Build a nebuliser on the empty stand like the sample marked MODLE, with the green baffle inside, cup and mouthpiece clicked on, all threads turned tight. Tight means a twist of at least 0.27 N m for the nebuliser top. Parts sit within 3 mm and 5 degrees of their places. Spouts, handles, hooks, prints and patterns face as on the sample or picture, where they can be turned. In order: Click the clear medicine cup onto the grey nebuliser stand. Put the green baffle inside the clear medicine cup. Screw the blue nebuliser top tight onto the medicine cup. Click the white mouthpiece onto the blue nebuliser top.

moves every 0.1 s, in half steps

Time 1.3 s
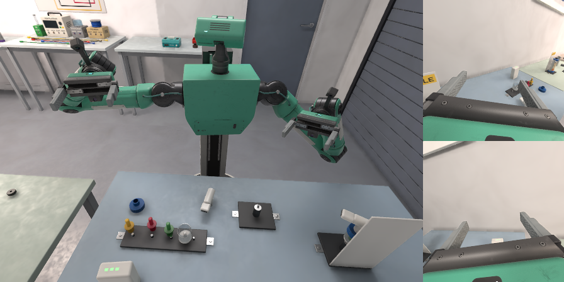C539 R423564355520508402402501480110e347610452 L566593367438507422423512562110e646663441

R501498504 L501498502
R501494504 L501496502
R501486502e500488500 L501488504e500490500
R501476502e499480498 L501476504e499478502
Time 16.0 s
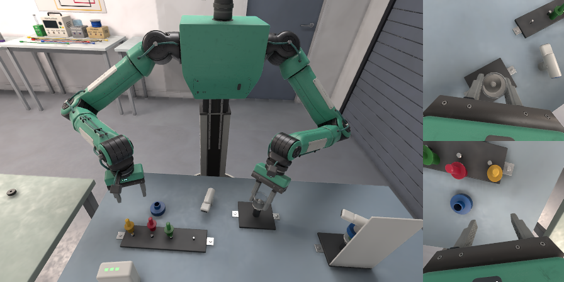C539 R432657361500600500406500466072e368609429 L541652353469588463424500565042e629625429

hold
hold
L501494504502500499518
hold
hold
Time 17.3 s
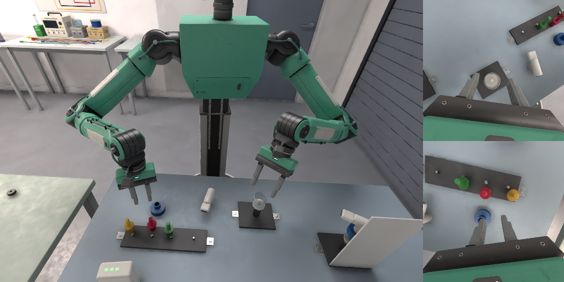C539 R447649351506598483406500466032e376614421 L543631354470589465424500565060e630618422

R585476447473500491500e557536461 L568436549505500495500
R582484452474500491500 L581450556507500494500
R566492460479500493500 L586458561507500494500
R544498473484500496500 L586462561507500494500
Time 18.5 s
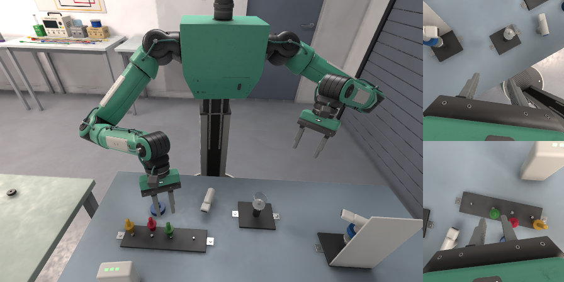C539 R467646339513592463406500467032e388621413 L578615379478594474424500565060e658597447

hold
hold
hold
R497498503
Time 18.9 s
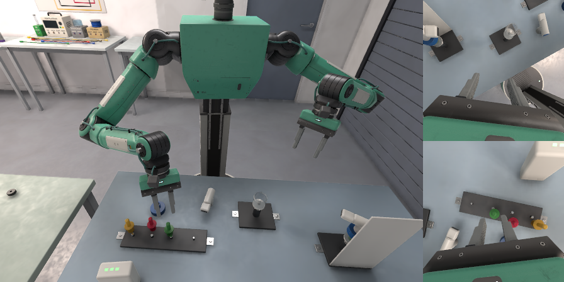C539 R467646339513592463406500467032e388621413 L578615379478594474424500565060e658597447

L496498501
hold
hold
hold
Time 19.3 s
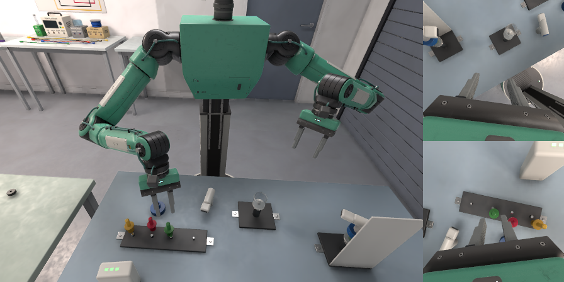C539 R467646339513592463406500467032e388621413 L577615379478594474424500565060e658597446

R503524497
R504546491
R505554488 L501500502
R504544491
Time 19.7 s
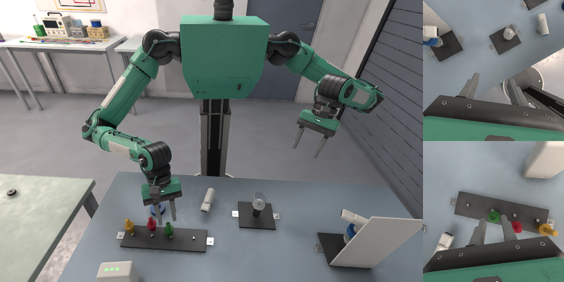C539 R467654337513592464406500467032e389623414 L577615379478594474424500565060e658597446

R501528496
hold
R499500502
R499498502499500498475
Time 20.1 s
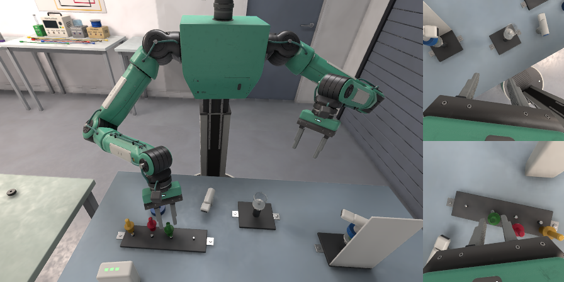C539 R468657336513592463406500467032e390624415 L578615379478594474424500565060e658597446

L499498502
hold
hold
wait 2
R501476502e507500494
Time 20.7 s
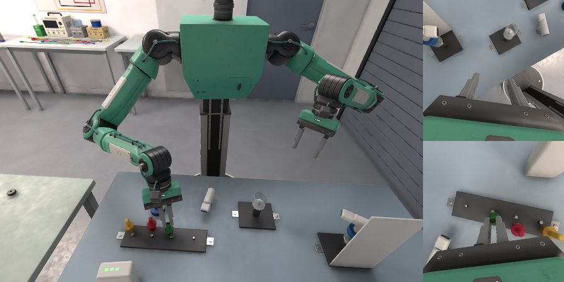C539 R468658336513592463406500467011e390624415 L578615379478594474424500565060e658597446

R503452503498498501500
R521430509498492501500
R544420516501484502500
R569426524502476501500
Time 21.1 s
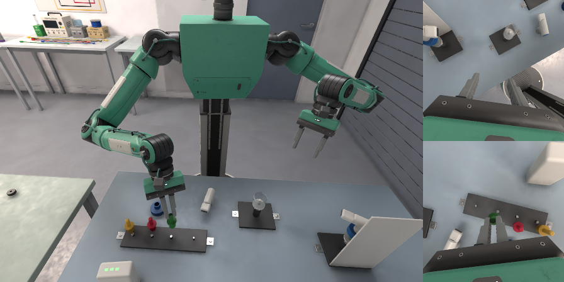C539 R472645338515592464408500461011e392621410 L577615379478594474424500565060e658597446

R587442527500470500500e548496451
R596456529500466500500e556502455
R599462532500466500500e552484448
R599464532500468500500e546470443
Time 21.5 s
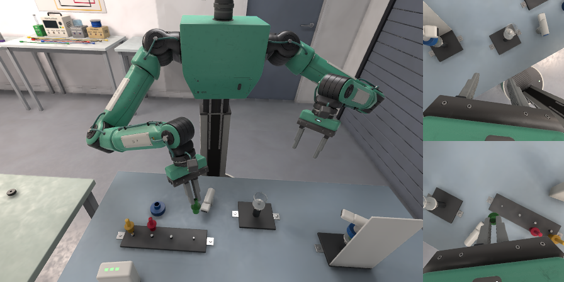C539 R492634344523592468419499441011e402619400 L578615379478594474424500565060e658597446

R597466533501468498500
R599470532501466498500e555472447
R599474534500466500500e555466447
R597482533500468500500e562474455
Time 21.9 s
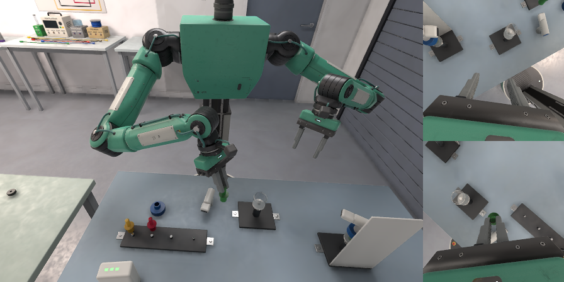C539 R513628351530592475436499423011e414613388 L578615379478594474424500565060e658597446

R590490530499470498500e566488469
R569498524499478498500e553500483
R544500516500484500500
R524500510500490500500
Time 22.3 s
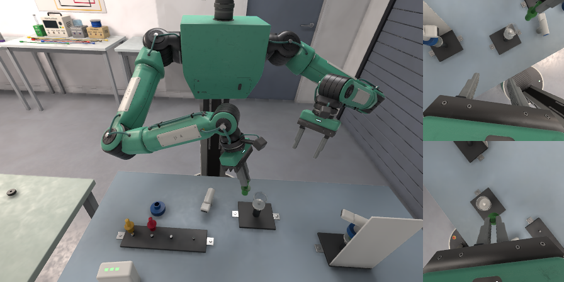C539 R528627356533592481450500413011e425611384 L578615379478594474424500565060e658597446

R512500507
hold
hold
hold
hold
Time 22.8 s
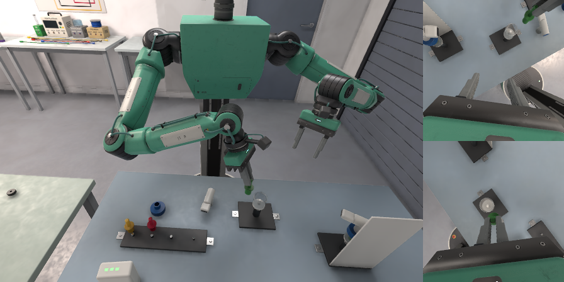C539 R530628356534592481452500412011e427611383 L578615379478594474424500565060e658597446

hold
R496498501
hold
R496498501
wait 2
R521502500
R544508500
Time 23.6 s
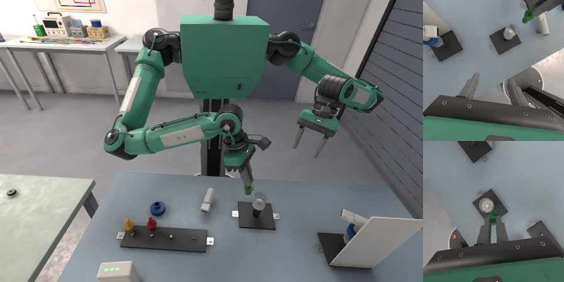C539 R532628356534592481452500412011e428611383 L578615379478594474424500565060e658597446

R554516499
R548524499501500498500
R527530501
R507530502499502498500
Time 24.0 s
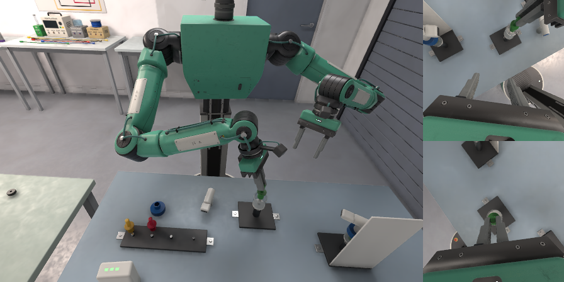C539 R542633356534592482452501412011e436613383 L578615379478594474424500565060e658597446

R497522503500512500500
R497514503500522500500e512518511
R499512502500526500500
R499514502500526500500
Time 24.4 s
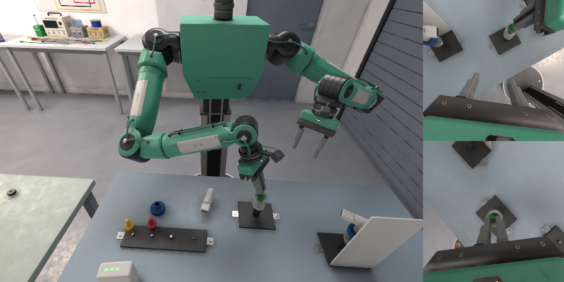C539 R541637356532592478443501418011e437616385 L578615379478594474424500565060e658597446

R499516502500516500500
R497520503
R496518501
R496512501
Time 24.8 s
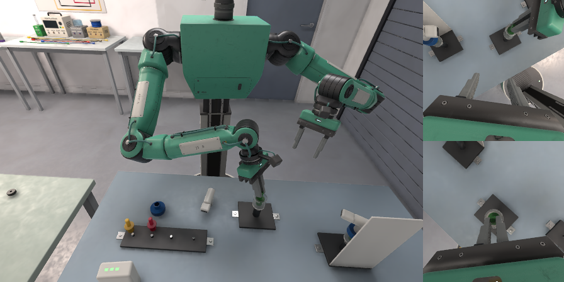C539 R541642356530592476435501424011e437618386 L578615379478594474424500565060e658597446

hold
hold
hold
hold
R499504502500502500517
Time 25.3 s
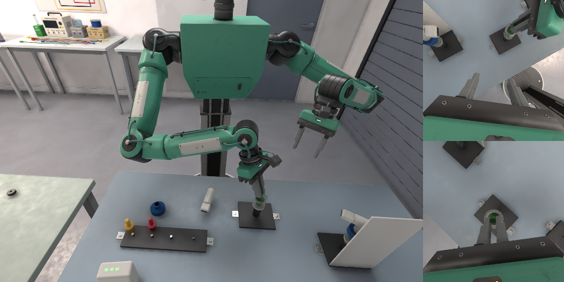C539 R541642356530592475435501424011e437618386 L578615379478594474424500565060e658597446

hold
hold
hold
hold
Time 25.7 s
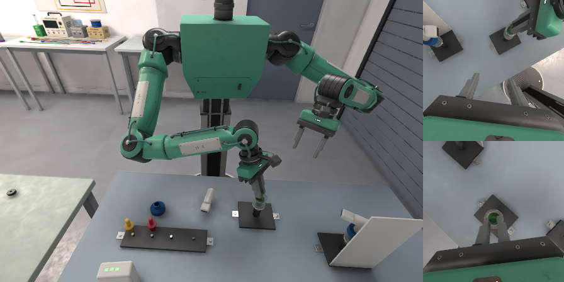C539 R541642356530592475435501424026e437619387 L578615379478594474424500565060e658597446

hold
R497494503
R497474503
R494448502
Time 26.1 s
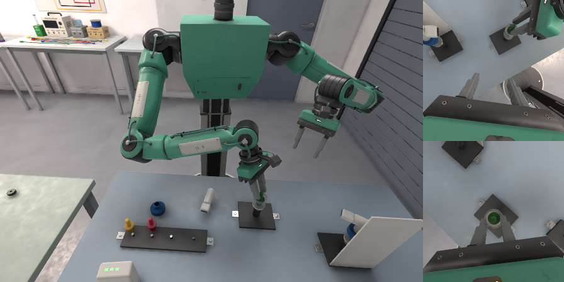C539 R541641356530592475435501424028e437618386 L578615379478594474424500565060e658597446

R484422501501500502500
R464416504503502503540
R429444506506506507540e450456479
R398484506509508508538e419468494
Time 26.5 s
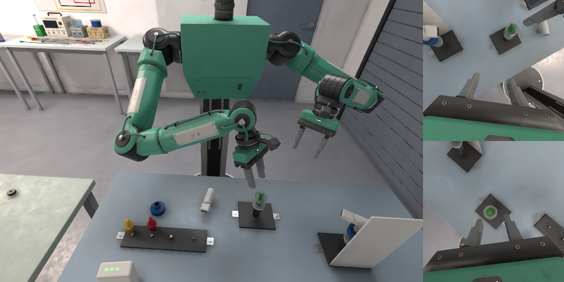C539 R534626356527593476433500425056e433610381 L578615379478594474424500565060e658597446

R383512506509508510500e408488514
R384526508509508510500e406486521
R388534509512510511500e402476522
R390536507512510511500e408480528
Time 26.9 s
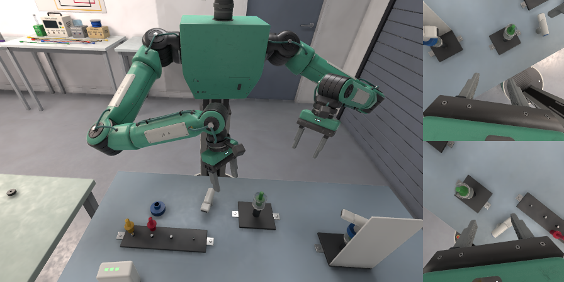C539 R513630357520596480429500429072e412606385 L577615379478594474424500565060e658597446

R390538507511508509500
R390538509511508509500
R390538509509510510500
R390538507509510510500
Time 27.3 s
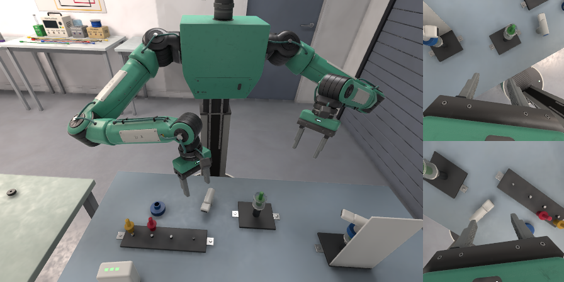C539 R490638358512598487425501434072e394604394 L578615379478594474424500565060e658597447

R392542508511508509500
R396546509511508509500
R400552508511510509500
R406554506510510507500
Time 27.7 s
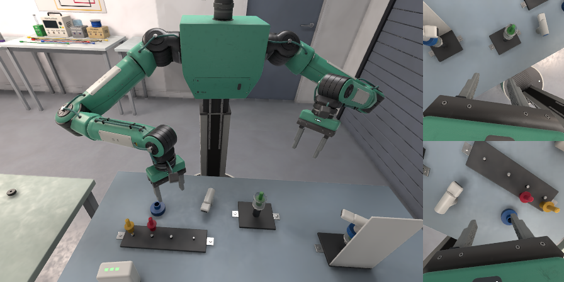C539 R465649359504600495420500440072e380602404 L578615379478594474424500565060e658597447

R424544505508506506500
R447530505505504505500
R474516503
R492504502
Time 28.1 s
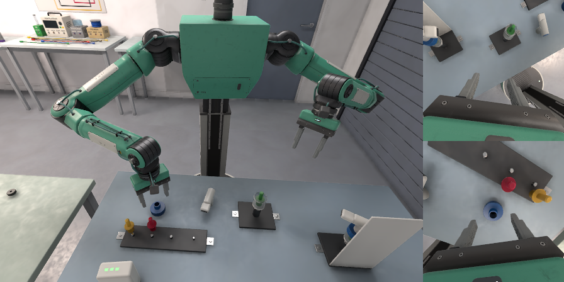C539 R452657359500600500418500443072e374600410 L577615379478594474424500565060e658597447

hold
hold
hold
hold
R502498501
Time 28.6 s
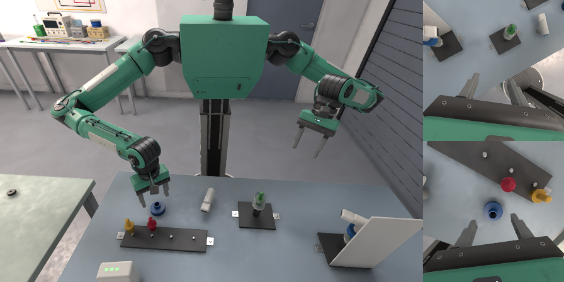C539 R453657359500600499418500443072e374600410 L577615379478594474424500565060e658597446

hold
hold
R501498502
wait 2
R501514502
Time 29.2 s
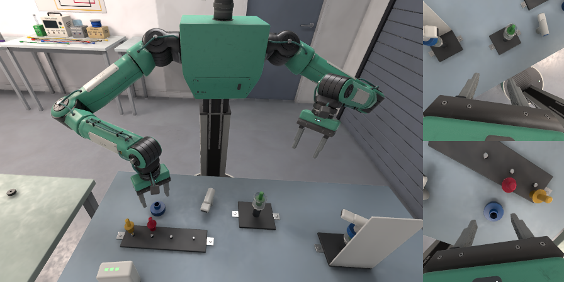C539 R453657359500600499418500443072e374600410 L577615379478594474424500565060e658597446

R501530502
R500544500
R498550501
R499544502
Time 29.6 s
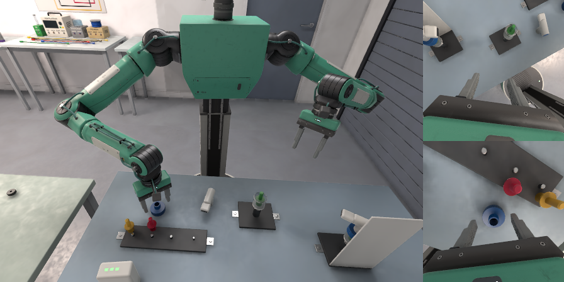C539 R453665359500600500418500443072e376603411 L578615379478594474424500565060e658597447

R501532502
R501518502500500500500
R501508502
hold
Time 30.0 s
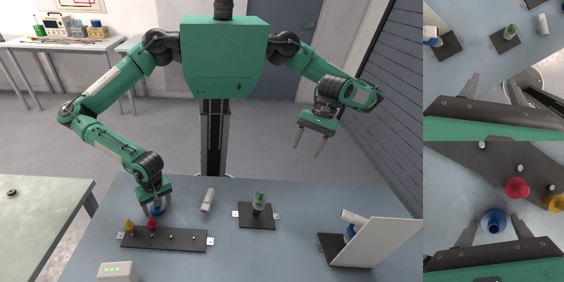C539 R453670359500600500418500443072e376605411 L577615379478594474424500565060e658597446

hold
R499498502500500500471
hold
hold
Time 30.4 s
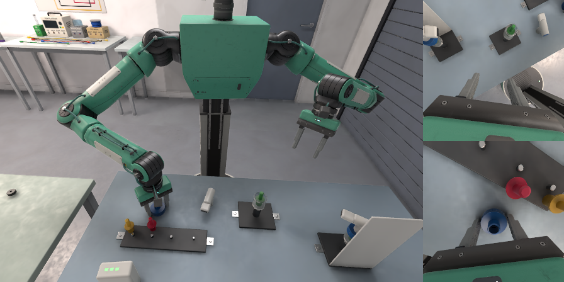C539 R453670359500600500418500443051e376605411 L577615379478594474424500565060e658597447

hold
hold
hold
R501474502500492500490
R504446501500482500500
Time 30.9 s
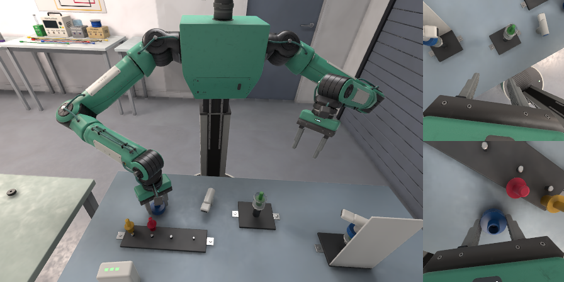C539 R453667359500600500420500440051e376605411 L577615379478594474424500565060e658597447

R525424501500476500500
R551418502500474500500
R578424503500476500500
R592436503500480500500
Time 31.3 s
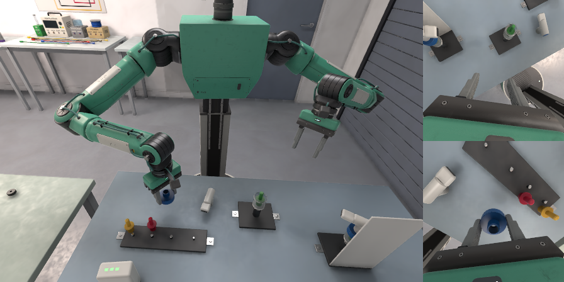C539 R463653359500600500431500428051e381601403 L577615379478594474424500565060e658597446

R601448502500482500500e572488425
R604456501500482500500e578478424
R606462501500482500500e580466423
R606464501500482500500e586472432
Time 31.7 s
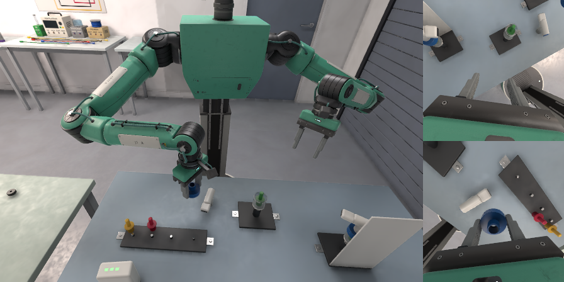C539 R488642359500600500443500418051e397597388 L578615379478594474424500565060e658597446

R606464501500484500500e590466435
R607466503499484498500e591460441
R606468501499482498500
R606472501500482500500
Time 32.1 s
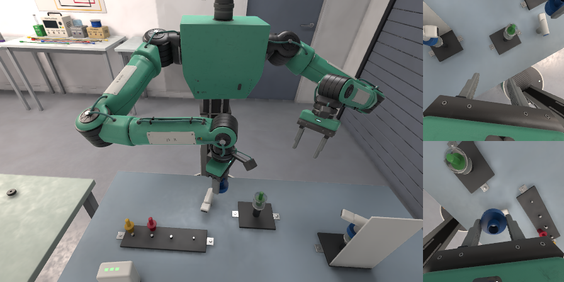C539 R508636359500600500452500412051e417590376 L578615379478594474424500565060e658597446

R607478503500482500500
R601486502499484498500
R577492501499486498500
R552496502499492498500
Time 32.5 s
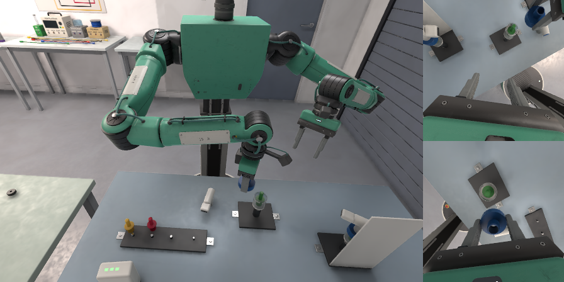C539 R530633359500600500464500407051e437588371 L578615379478594474424500565060e658597446

R530498502499496498500
R513498502
R504498501500498500500
hold
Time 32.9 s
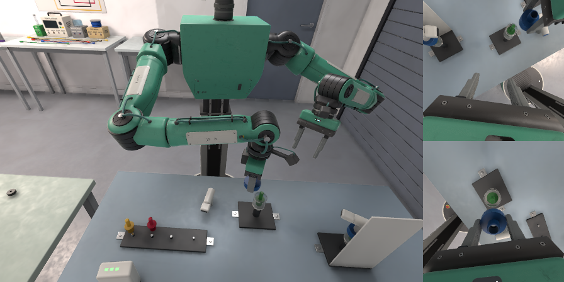C539 R534633359500600500465500406051e441588370 L578615379478594474424500565060e658597446

hold
hold
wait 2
R495498504
hold
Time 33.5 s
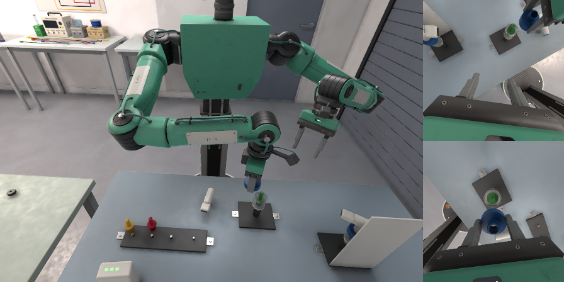C539 R534633359500600500465500406051e441588370 L578615379478594474424500565060e658597446

hold
hold
R517504493
R535510484
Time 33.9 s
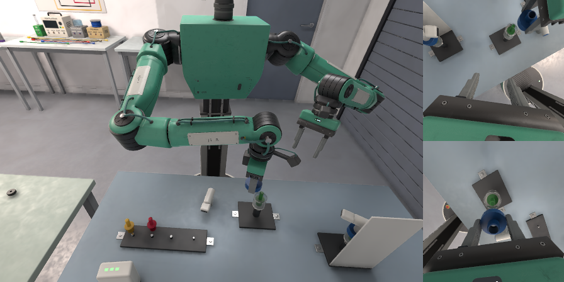C539 R535634359500600500465500406051e443588370 L578615379478594474424500565060e658597446

R538520481
R529528485
R515534494
R502530499498502499500
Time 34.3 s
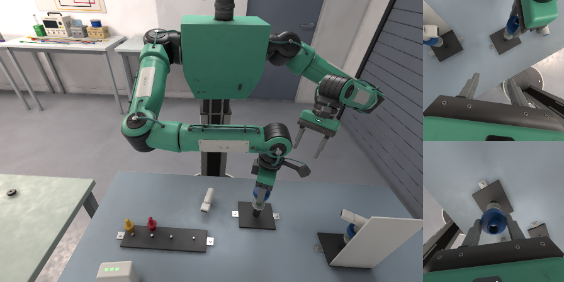C539 R542640356499600501465500406051e449590371 L578615379478594474424500565060e658597446

R496520501498514499500
R497512503500526500500
R499508502500532500500
R499508502500532500500
